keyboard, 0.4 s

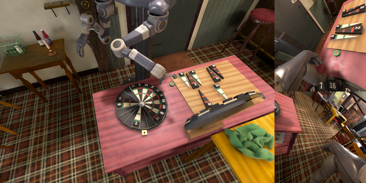R -423 703 897, 0 100 0, -50 0 -87, 96, tips 15 -12 123, 21 106 124, 4 106 125, -13 107 122, -28 104 102. L 156 784 649, 0 100 0, -35 0 -94, 36, tips 15 -21 125, 23 -72 126, 6 -72 125, -10 -40 64, -21 -38 58. Base. Camera 887, -2 82 58, 100 3 0

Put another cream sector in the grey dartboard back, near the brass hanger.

R> d1 L> d81 w34 q15 ring 0 0 1 little 0 0 1
